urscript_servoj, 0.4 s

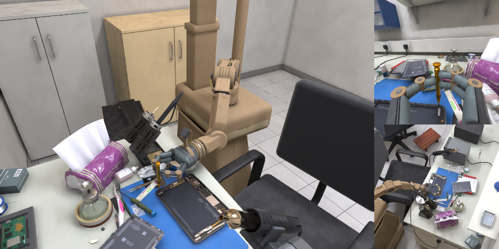R joints 41 68 69 62 -67 80, 405 -477 844, 23 -97 1, -97 -23 0, 2, tips 0 -7 107, 10 9 110, -10 9 110. Torso joints 274. Camera 892 -659 1337, -73 40 -55, 49 87 0
servoj([0.7176, 1.1804, 1.2053, 1.0897, -1.1630, 1.3910])
rq_move(249)
set_thumb([0.000, -0.007, 0.107])
set_index([0.010, 0.009, 0.110])
set_middle([-0.010, 0.009, 0.110])
set_torso([0.274])

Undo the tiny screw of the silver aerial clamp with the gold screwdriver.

servoj([0.8891, 1.0842, 1.4413, 0.4831, -1.1424, 1.7865])
rq_move(255)
set_thumb([0.000, 0.008, 0.089])
set_index([0.010, -0.002, 0.105])
set_middle([-0.010, -0.004, 0.104])
